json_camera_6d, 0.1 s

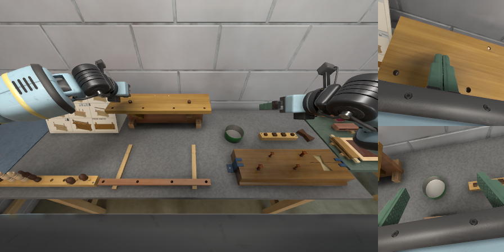R 323 -72 454, -6 -9 99, 100 -6 5, 110. L -292 -142 576, -4 -5 100, 100 -4 4, 0. Base. Head 0 47. Camera 1399, 0 -68 -73
{"right": {"position": [0.323, -0.072, 0.454], "rotation": [-0.052, -0.994, -0.092, 0.997, -0.057, 0.052], "gripper": 0.110}, "left": {"position": [-0.292, -0.142, 0.576], "rotation": [-0.041, -0.998, -0.050, 0.998, -0.043, 0.036], "gripper": 0.000}, "base": [0.000, 0.000, 0.000], "head": [0.000, 0.820]}

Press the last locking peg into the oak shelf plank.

{"right": {"position": [0.323, -0.072, 0.456], "rotation": [-0.052, -0.995, -0.091, 0.997, -0.057, 0.052], "gripper": 0.110}, "left": {"position": [-0.292, -0.144, 0.600], "rotation": [-0.028, -0.999, -0.015, 0.999, -0.029, 0.026], "gripper": 0.000}, "base": [0.000, 0.000, 0.000], "head": [0.000, 0.820]}
